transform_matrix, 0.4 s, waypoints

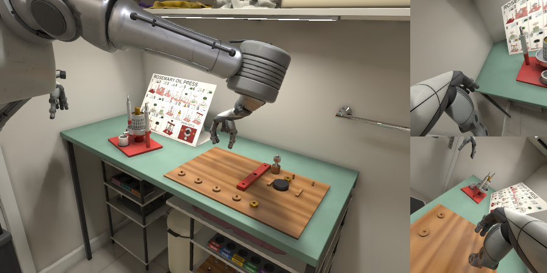R 542 -399 968, -1 1 -100, 30 95 1, 49, tips 13 18 134, 26 83 135, 7 84 135, -11 43 71. L 370 236 1032, 0 0 -100, -82 -57 0, 104, tips 9 10 133, 25 -112 135, 6 -113 135, -11 -113 131. Base. Camera -316 -718 1370, 84 38 -38, 43 -90 3
right matrix: -0.954 0.301 -0.006 0.542 0.301 0.954 0.010 -0.399 0.009 0.008 -1.000 0.968; gripper: 0.049; thumb: 0.013 0.018 0.134; index: 0.026 0.083 0.135; middle: 0.007 0.084 0.135; ring: -0.011 0.043 0.071
left matrix: 0.574 -0.819 -0.002 0.370 -0.819 -0.574 -0.002 0.236 0.000 0.003 -1.000 1.032; gripper: 0.104; thumb: 0.009 0.010 0.133; index: 0.025 -0.112 0.135; middle: 0.006 -0.113 0.135; ring: -0.011 -0.113 0.131
base: 0.000 0.000 0.000

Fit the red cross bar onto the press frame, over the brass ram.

right matrix: -0.979 0.205 -0.002 0.537 0.205 0.979 0.003 -0.532 0.002 0.003 -1.000 0.906; ring: -0.011 0.044 0.070
left matrix: 0.574 -0.819 -0.003 0.370 -0.819 -0.574 -0.003 0.236 0.001 0.004 -1.000 1.032
